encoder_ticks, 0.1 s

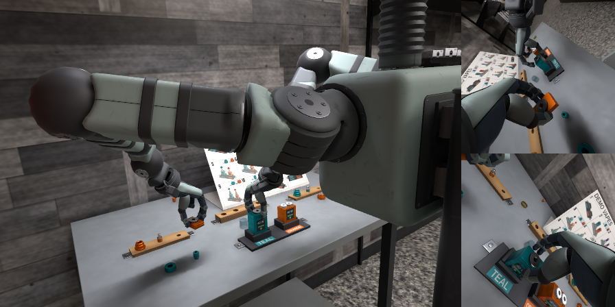R joints 114 -20 57 110 69 22 37, 404 61 85, 4 -4 -100, 100 4 4, 40, tips 13 13 105, 20 65 106, 5 65 105, -8 34 55. L joints 127 67 35 115 34 -23 -115, 410 251 115, -1 -1 -100, -26 97 0, 25, tips 13 -20 104, 20 -57 105, 6 -58 105, -9 -36 47. Torso joints 806. Base. Camera -240 497 451, 85 -48 -24, -50 -86 -7
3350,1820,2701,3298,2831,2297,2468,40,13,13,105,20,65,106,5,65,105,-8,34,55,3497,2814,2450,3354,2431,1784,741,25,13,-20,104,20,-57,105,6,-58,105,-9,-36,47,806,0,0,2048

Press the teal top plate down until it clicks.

3371,1831,2719,3311,2837,2282,2467,40,13,13,105,20,65,105,5,65,105,-8,34,55,3497,2814,2450,3355,2432,1784,742,11,13,-34,101,19,-49,104,5,-51,103,-9,-36,47,806,0,0,2048
